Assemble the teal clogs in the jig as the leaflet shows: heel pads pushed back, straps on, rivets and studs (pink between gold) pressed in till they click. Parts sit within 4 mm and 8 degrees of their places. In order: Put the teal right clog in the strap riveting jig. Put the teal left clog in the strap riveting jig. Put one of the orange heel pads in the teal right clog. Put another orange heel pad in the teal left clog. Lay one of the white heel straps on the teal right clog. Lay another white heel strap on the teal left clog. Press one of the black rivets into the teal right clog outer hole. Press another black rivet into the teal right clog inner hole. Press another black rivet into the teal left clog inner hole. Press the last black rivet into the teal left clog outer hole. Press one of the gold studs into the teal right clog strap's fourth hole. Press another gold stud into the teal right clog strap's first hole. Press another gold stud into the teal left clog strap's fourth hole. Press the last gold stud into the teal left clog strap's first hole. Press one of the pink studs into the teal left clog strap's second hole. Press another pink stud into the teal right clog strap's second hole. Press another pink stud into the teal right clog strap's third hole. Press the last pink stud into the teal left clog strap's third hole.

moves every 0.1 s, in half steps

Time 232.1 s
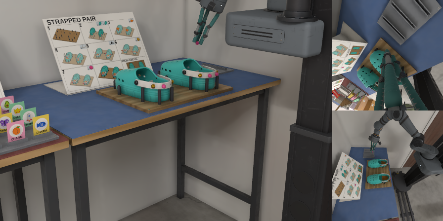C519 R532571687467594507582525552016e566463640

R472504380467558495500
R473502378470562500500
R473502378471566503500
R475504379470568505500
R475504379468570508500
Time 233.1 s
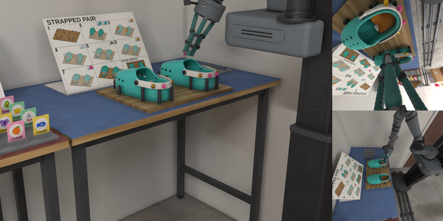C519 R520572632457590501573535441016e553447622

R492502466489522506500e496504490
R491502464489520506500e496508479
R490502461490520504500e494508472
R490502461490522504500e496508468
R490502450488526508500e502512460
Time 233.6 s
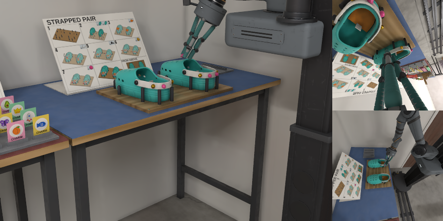C519 R517573621452588501556532424016e552449616

R488502441485532511500e510516454
R486502434482534512500e508518449
R483506430481536514500
R482516419478540517500
R479526411475544518500
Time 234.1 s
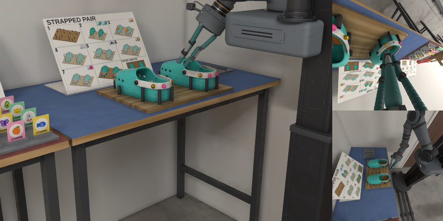C519 R513575602441580504522522405016e556456604

R481550425475542518500
R489574448478536517500e534608490
R497574477484524513500
R501556492494512504500
R501536498498506499500
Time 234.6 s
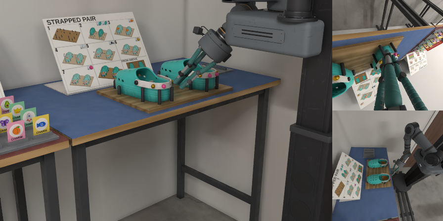C519 R510592592433574509497509400016e565480602

R500520500
R502508501
hold
hold
hold
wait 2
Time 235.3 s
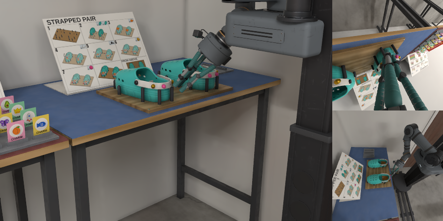C519 R510593592434574509496509400016e565482603

hold
R497500501
R494498504500498500500
R493498506500496500500
R492496508
R491496505500498500500
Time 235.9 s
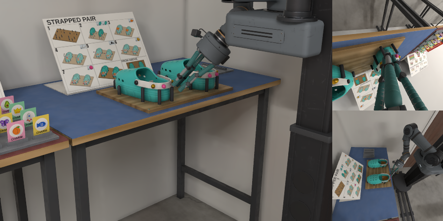C519 R509593593433574508498509400016e563481604

R491498505
R491500505
R491500505
R492500503
R491500505
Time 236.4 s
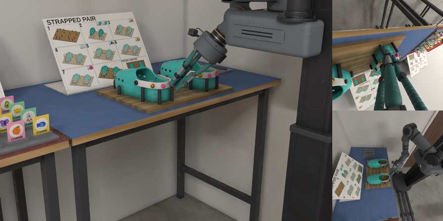C519 R507592594434574507499508400016e559481604

R491500507
R490500509
R501502503
hold
hold
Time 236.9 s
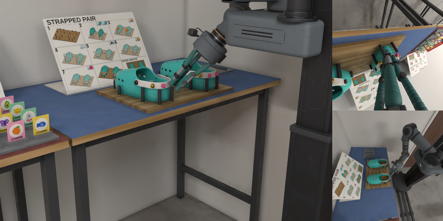C519 R507593594433574507499509400016e559481605

hold
hold
hold
R501500503
R504500502
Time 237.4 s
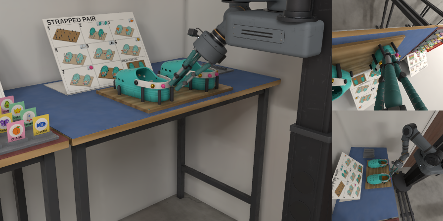C519 R507592594433574507499509400016e559481605

hold
hold
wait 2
R500496500
hold
R500498496
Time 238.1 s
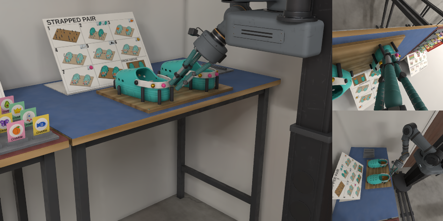C519 R507592594434574507499509400016e560481605

R499500493
R499500493
R499500493
hold
hold
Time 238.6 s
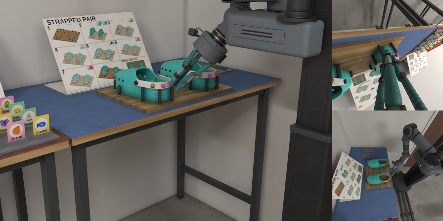C519 R507592593433574508498509400016e560481604

hold
R500500500500498500516
hold
R500498500
hold
hold
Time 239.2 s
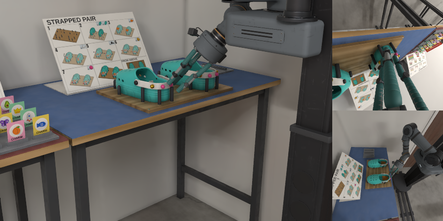C519 R507592593433574507499509400032e559481604

hold
R504494500
R513480499
R515464500504496500500
R511450500515484500500
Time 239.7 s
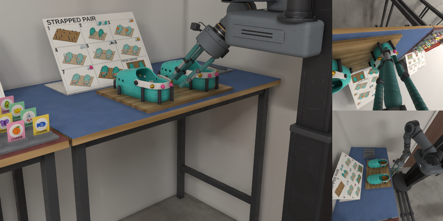C519 R509586593433574508502512401032e562476603

R503442508529468499500e494430458
R493436517541452495500e470422442
R484436524550444495500e462426441
R478440532552442495500
R478448532545450497500
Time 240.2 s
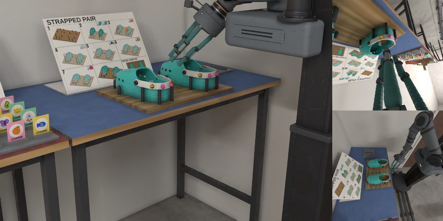C519 R506569598433574507545548425032e555457590

R480458526534464497500
R486470518520478500500
R492480510511488500500
R495490507
R498498504502498501500
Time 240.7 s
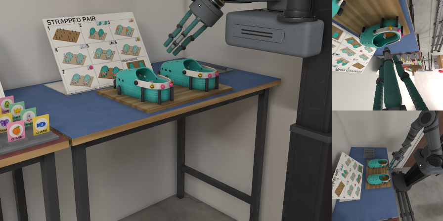C519 R503564602433574507556556440032e551451585

R499500502
hold
hold
hold
hold
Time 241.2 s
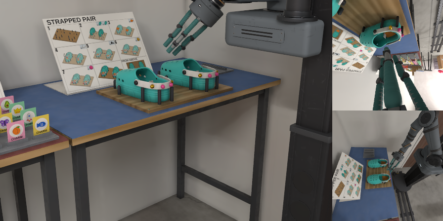C519 R503564602433574507556557440032e551451585

hold
hold
hold
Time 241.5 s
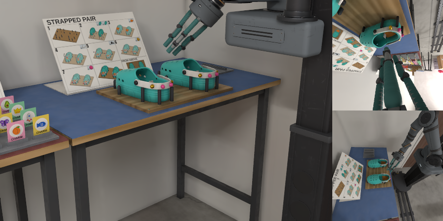C519 R503564602433574507556557440032e551451585

hold
hold
hold
hold
hold
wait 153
done
